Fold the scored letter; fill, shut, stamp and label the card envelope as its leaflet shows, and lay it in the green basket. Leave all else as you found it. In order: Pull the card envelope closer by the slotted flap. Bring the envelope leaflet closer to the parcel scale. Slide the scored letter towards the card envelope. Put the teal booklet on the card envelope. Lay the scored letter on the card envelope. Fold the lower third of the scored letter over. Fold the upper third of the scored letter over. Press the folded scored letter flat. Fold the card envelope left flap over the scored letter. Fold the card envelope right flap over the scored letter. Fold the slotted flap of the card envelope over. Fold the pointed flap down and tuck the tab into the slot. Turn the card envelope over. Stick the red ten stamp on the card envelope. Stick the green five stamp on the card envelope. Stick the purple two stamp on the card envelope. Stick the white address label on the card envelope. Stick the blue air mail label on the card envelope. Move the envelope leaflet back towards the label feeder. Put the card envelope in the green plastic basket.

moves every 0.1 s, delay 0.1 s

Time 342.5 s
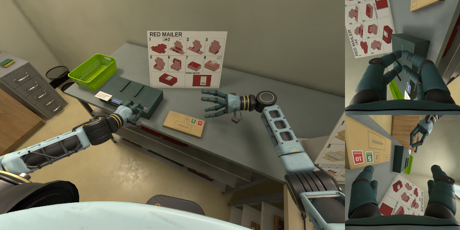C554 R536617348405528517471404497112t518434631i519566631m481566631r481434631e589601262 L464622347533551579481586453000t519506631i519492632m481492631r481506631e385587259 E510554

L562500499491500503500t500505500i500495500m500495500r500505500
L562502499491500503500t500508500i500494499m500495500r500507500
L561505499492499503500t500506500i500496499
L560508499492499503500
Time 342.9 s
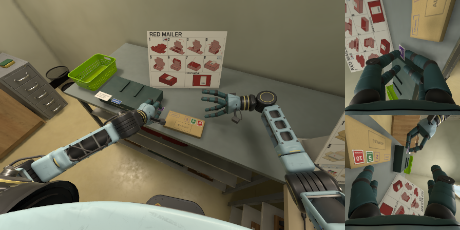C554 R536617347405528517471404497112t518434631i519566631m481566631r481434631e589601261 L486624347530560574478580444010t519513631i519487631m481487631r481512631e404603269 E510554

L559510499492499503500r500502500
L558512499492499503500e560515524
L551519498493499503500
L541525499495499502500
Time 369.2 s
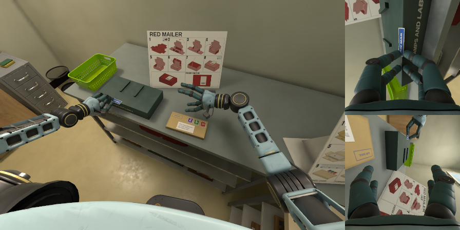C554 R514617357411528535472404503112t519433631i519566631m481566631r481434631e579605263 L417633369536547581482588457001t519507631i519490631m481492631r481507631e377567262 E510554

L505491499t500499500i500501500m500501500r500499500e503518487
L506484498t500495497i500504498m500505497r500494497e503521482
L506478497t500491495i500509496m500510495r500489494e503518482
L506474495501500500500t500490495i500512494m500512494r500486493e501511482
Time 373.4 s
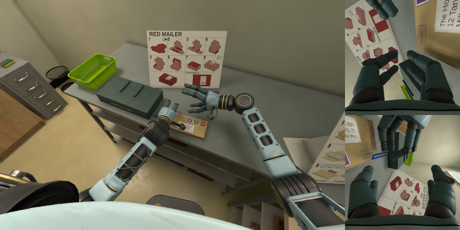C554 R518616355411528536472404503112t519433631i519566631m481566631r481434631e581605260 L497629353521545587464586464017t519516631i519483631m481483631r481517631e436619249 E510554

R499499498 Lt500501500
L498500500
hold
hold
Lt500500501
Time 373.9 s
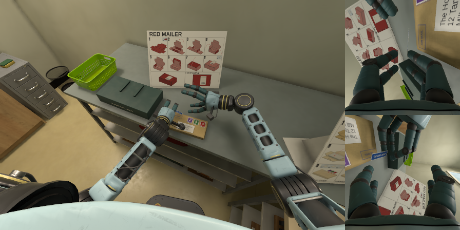C554 R517616355411528536472404503112t519433631i519566631m481566631r481434631e581605260 L497630354521545587464586464018t519517631i519483631m481483631r481517631e435619249 E510554

hold
hold
hold
L500504498500496499500
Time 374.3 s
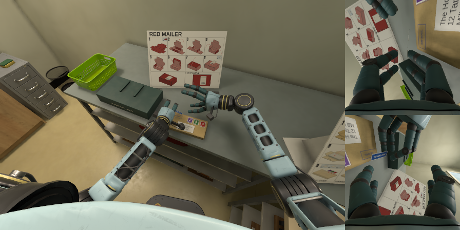C554 R517616355411528536472404503112t519433631i519566631m481566631r481434631e581605260 L497630354521545587464586464018t519517632i519483631m481483631r481517631e435619249 E510554

R497500499 L501509497499493497500
R489502499 L503513496498490495500
R480506498 L503514496498490494500
R476508498e491501503 L502512497499493496500t500500499
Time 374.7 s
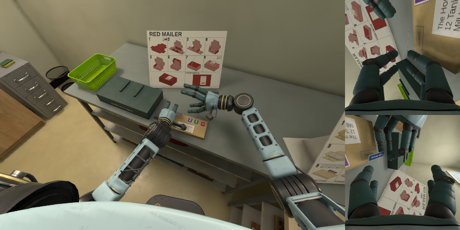C554 R515617355411527536472404503112t519433631i519566631m481566631r481434631e579606260 L497633353515546588470587460018t519517632i519483631m481483631r481517631e441619246 E510554

R477509499 L500509498
R484510500 L500505499
R490511500 L500503499
R496512499 L500501499
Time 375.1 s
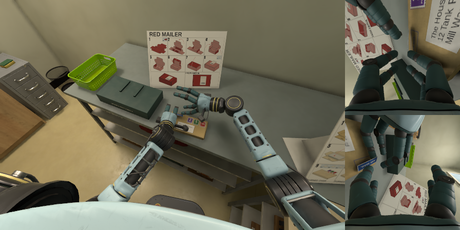C554 R509620355411527536472404503112t519433631i519566631m481566631r481434631e577606261 L497636353513546588475587458018t519517631i519483631m481483631r481517631e443619245 E510554

R499512498 Lt500501500
R502512498
R502511498
R502510499
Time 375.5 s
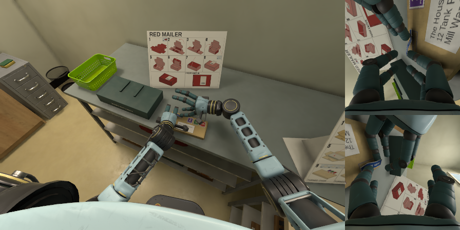C554 R508625355411527536472404503112t519433631i519566631m481566631r481434631e576607261 L497636353513546588474587458017t519516630i519483631m481483631r481517631e443619245 E510554

R501508499 Lt499502501
Rt500499500 L499500499
L498500499
Rt500495499 L496500499t500501500
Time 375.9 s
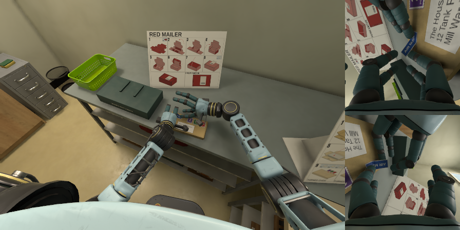C554 R509627355411528536472404503112t519438632i519566631m481566631r481434631e575607261 L497636353513546588474587458018t518518631i519483631m481483631r481517631e442619245 E510554

Rt500494498 L495500498
Rt500492497 L494500497
L494500497t501501500
Rt499491496 L493500498t501501500
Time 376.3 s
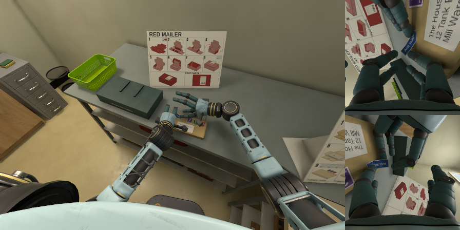C554 R509627355411528536472404503112t519438633i519566631m481566631r481434631e575607261 L496636352513546588475587458018t518517631i519483631m481483631r481517631e441619244 E510554

Rt499490496 L492499497
Rt500490496 L489498496
R499501500t500489495 L488497496
R495496501t500489495 L489495496t500499500
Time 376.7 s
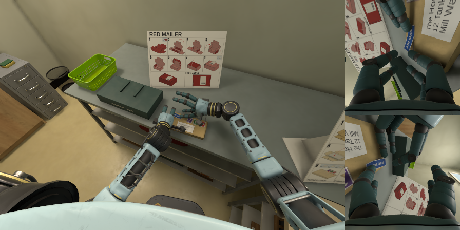C554 R509627355411528536472404503112t519437632i519566631m481566631r481434631e575607261 L493636351513546588475587458019t519518631i519483631m481483631r481517631e439619243 E510554

R491489503t500488495 L490494497
R488483504 L492494497
R488480504 L493494497
R492483501t500503501 L495496497
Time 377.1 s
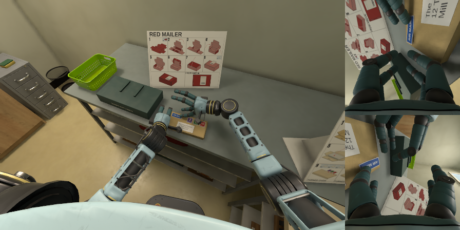C554 R506623356411528536471404503112t519426628i519566631m481566631r481434631e574606262 L490634350513546588474587458018t519517631i519483631m481483631r481517631e436619241 E510554

Rt500507503
Rt500507503
hold
hold
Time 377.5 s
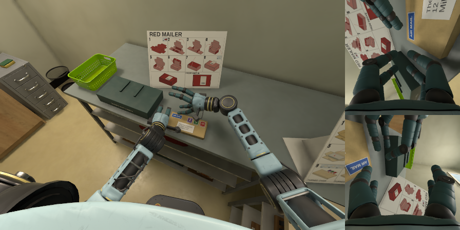C554 R504620356411528536471404503112t519433631i519566631m481566631r481434631e575606263 L489634350513546588474587458018t519517631i519483631m481483631r481517631e436618241 E510554

R490507501 L494489493496500500500
R482514503 L490480485492501500500
R484518502 L494480480486502500500
R493517500 L503487479482503500500
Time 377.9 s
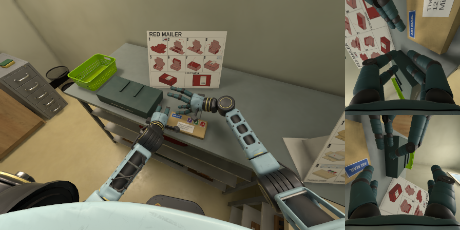C554 R501623357411527536472404503112t519433631i519566631m481566631r481434631e571606264 L487630347513551585474585453018t519517631i519483631m481483631r481517631e434618241 E510554

R505512497 L510493480480504500500
R514506495 L513495480479504500500
R519502493 L513496480479504500500
R518500493 L513496480479504501500
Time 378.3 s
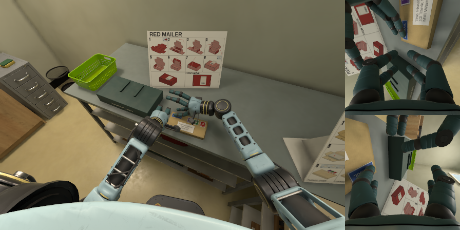C554 R503627357411527536472404503112t519437632i519566631m481566631r481434631e572607262 L490628340516569570472571436018t519517631i519483631m481483631r481517631e439619245 E510554

R511495495t500496498 L512496480478504501500
R504489498t500495498 L512496481479504500500
R498482500t500495498 L508497486485503500500
R498477500t500499500
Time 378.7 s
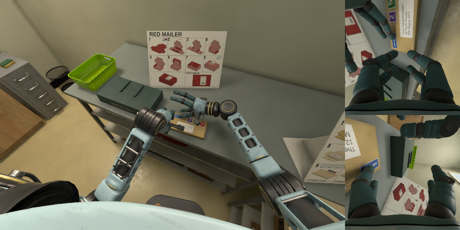C554 R506625355411528536472404503112t519433631i519566631m481566631r481434631e574607261 L494627333519584550468554422018t519517631i519483631m481483631r481517631e447619251 E510554

R505467496498502499500t500501501
R517458491496503497500
R532460485492506495500
R544467480490508494500e543487486
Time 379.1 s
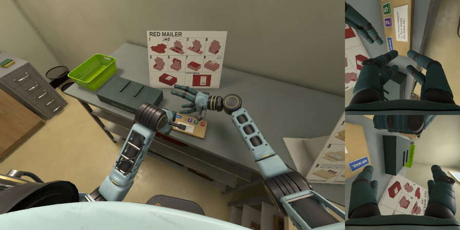C554 R509613354413531538469405507112t519433631i519566631m481566631r481434631e582605260 L494627331519586546467550420018t519517631i519483631m481483631r481517631e448619251 E510554

R550474477488509493500
R553477476487509493500
R553478476486509493500 L500500499
R553478476486509493500
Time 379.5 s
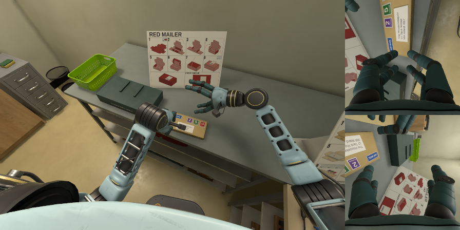C554 R527604347420544542463410524112t519434631i519566631m481566631r481434631e597600253 L494627331519586546467550420018t519517631i519483631m481483631r481517631e447619251 E510554

R553478477487509492500
R554478477487509492500
R554478477486509492500
R553477476486510492500
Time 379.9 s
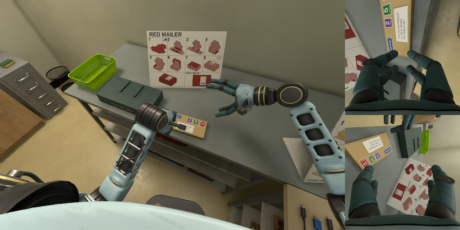C554 R546597339430557542459419543112t519434631i519566631m481566631r481434631e609591247 L494627332519586546467550420018t519517631i519483631m481483631r481517631e447619251 E510554

R553477477486510492500
R554478477486510492500
R554478477486509492500
R554478477486509492500
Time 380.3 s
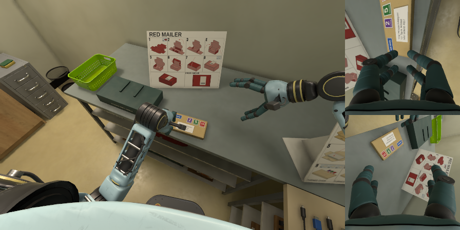C554 R565590331441570540459432560112t519434631i519566631m481566631r481434631e617581241 L494627332519586547467550420018t519517631i519483631m481483631r481517631e447619251 E510554

R553477477486509492500
R553477477486510492500
R553477476486510492500
R554477476486510492500
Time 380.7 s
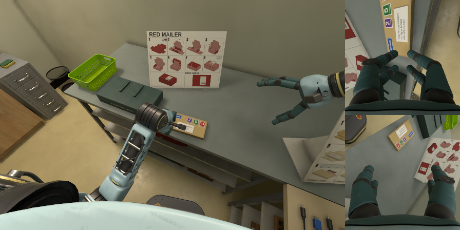C554 R584583323452581533461446575112t519434631i519566631m481566631r481434631e622571237 L494627332519586547467550420018t519517631i519483631m481483631r481517631e447619251 E510554

R554478477487509492500
R553478477486509492500e506476498
R553478477486510491500e505475499
R553478476486510491500e505472498
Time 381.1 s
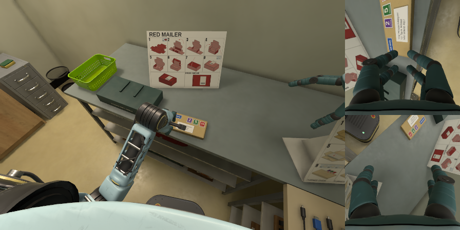C554 R603575315464590524466463586112t519434631i519566631m481566631r481434631e624562235 L494627332519587547467550420018t519517631i519483631m481483631r481517631e447619251 E510554

R553480475486510491500e504473499
R553482475486510492500e503475499
R547485476488509493500e502475497 Le500499502
R540489478490508493500e501473493 Le499499502
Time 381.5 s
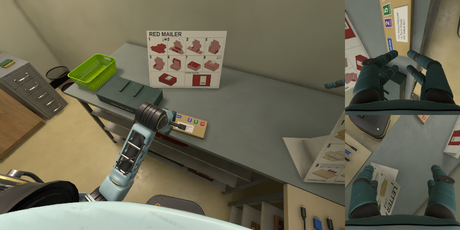C554 R622569307475596513474481595112t519434631i519566631m481566631r481434631e625553234 L494627332519586547467550420018t519517631i519483631m481483631r481517631e447619252 E510554

R536493479491507494500e501473491 Le498500502
R535495478491507494500e499476492
R536497477490507494500e499480495
R538498476490507494500e498479496
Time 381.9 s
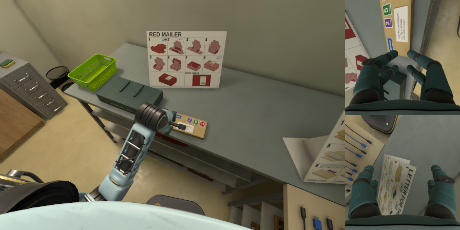C554 R636567299482598503482493598112t519434631i519566631m481566631r481434631e626545231 L494627332519586547467550420018t519517631i519483631m481483631r481517631e446619252 E510554

R542499473489508493500e496472494
R547498469488509492500e495471496
R552498464486510491500e494473500
R554497463486511490500e495478507
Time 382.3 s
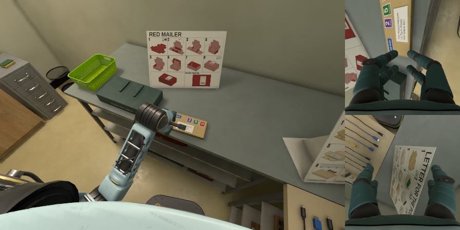C554 R651567290489599491491508599112t519434631i519566631m481566631r481434631e624536230 L494627332519587546467550420018t519517631i519483631m481483631r481517631e446619252 E510554

R553498465486510490500e495483514
R548498469487509491500e495488519
R532498479491506494500
hold
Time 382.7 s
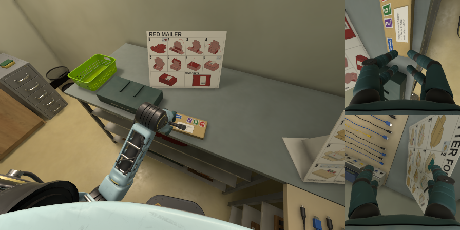C554 R669567278496597477505523597112t519434631i519566631m481566631r481434631e622531235 L494627332519586547467550420018t519517631i519483631m481483631r481517631e446619252 E510554

R503499497
hold
hold
hold
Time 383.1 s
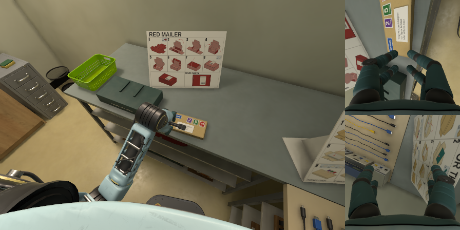C554 R671567277498597474506526596112t519434631i519566631m481566631r481434631e622531236 L494627332519586547467550420018t519517631i519483631m481483631r481517631e446619252 E510554

hold
R497499499
hold
R497499499
hold
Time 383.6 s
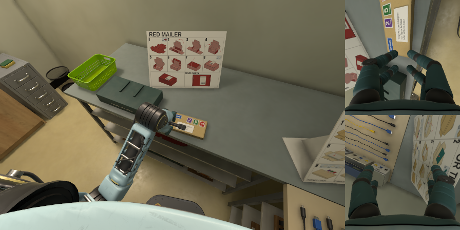C554 R671567277498597474506526596112t519434631i519566631m481566631r481434631e622531235 L494627332519587547467550420018t519517631i519483631m481483631r481517631e446619252 E510554

hold
B501500500
B509498501
B522496502
B535494504
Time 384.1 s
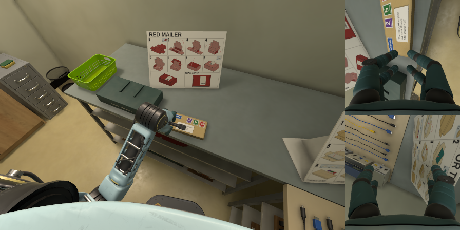C554 R671566277498597475506525597112t519434631i519566631m481566631r481434631e624531239 L494627332519586547467551420018t519517631i519483631m481483631r481517631e448619256 E510554

B543492505
B546492505
B543492504
R497497497500500499500 B535494503
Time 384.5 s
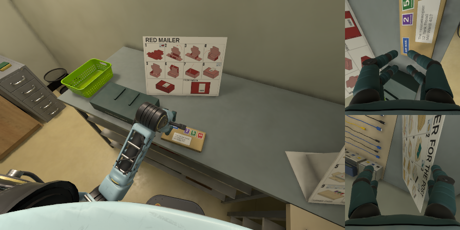C555 R671567277498597474506526596112t519434631i519566631m481566631r481434631e623531237 L494627331519587546467550420018t519517631i519483631m481483631r481517631e447619253 E510554

B522496502
R497497494 B509499501
hold
hold
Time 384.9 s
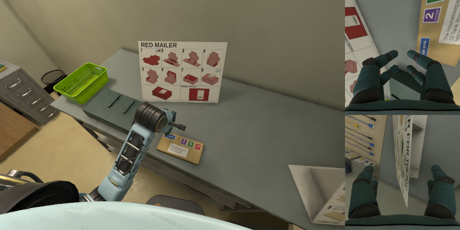C555 R671566276498597474506526596112t519434631i519566631m481566631r481434631e622531233 L494627331519587546467550420018t519517631i519483631m481483631r481517631e445619250 E510554

hold
hold
hold
hold
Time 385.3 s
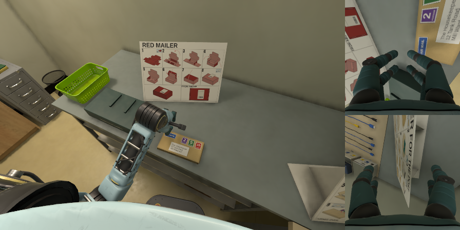C554 R671567277498597474506526596112t519434631i519566631m481566631r481434631e622531235 L494627332519587546467550420018t519517631i519483631m481483631r481517631e446619252 E510554

hold
hold
hold
hold
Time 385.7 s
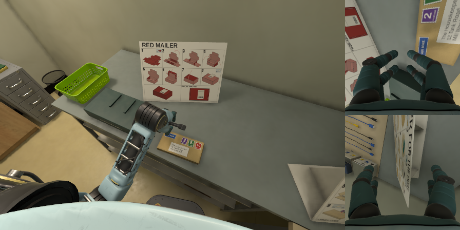C554 R671567277498597474506526596112t519434631i519566631m481566631r481434631e623531235 L494627332519586547467550420018t519517631i519483631m481483631r481517631e446619252 E510554

R499508500t500508500i500493500m500493500r500507500
R499517499t500512500i500488500m500488500r500512500
R499523499t500511500i500489500m500489500r500511500e504515495
R499524499t500510499i500489499m500489499r500511499e505518496
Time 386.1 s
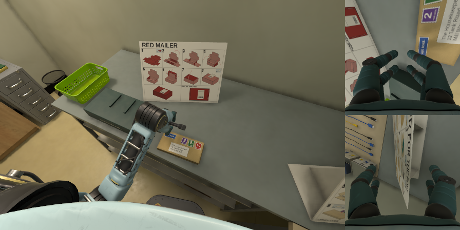C554 R671570277498597474506526596098t519443632i519558632m481558632r481443632e623534234 L494627332519587547467550420018t519517631i519483631m481483631r481517631e446619252 E510554

R499523500t500510499i500489499m500489499r500511499e503517495
R499522500t500511500i500489500m500489500r500511500e503515497
R498519499t500512500i500488500m500488500r500512500e502511496
R498515499t500512500i500488500m500488500r500512500
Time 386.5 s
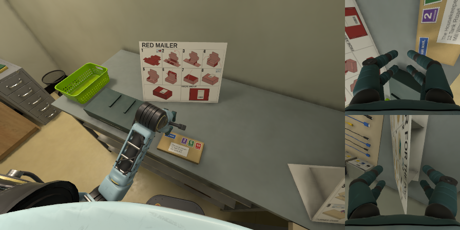C554 R671579277499597474506526596073t519456631i519545631m481545631r481455631e625539233 L494627332519587546467550420018t519517631i519483631m481483631r481517631e446619252 E510554

R498513499t500511500i500488500m500488500r500512500
R499512499t500512500i500488500m500488500r500512500
R499512499t500511500i500488500m500488500r500512500
R499511499t500505500i500494500m500493500r500505500
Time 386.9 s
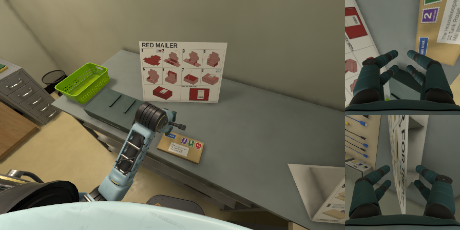C554 R671584277498597474506526596044t519471631i519531631m481531631r481469631e625541232 L494627332519587547467550420018t519517631i519483631m481483631r481517631e446619252 E510554

R498507499t500504500i500495500m500495500r500505500
Rt500503499i500496499m500496499r500504499
Rt500509498i500488497m500488497r500512497
Rt500503499i500496499m500496499r500504499
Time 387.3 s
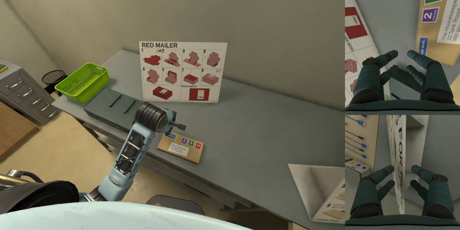C554 R671587277498597474506526596031t519477631i519524631m481524631r481476631e625542231 L494627332519587547467550420018t519517631i519483631m481483631r481517631e446619252 E510554

R499499499t500498501i500501501m500501501r500499501
Rt500502501i500498501m500498501r500502501
Ri500497501m500497501r500503501
Rt500505500i500496500
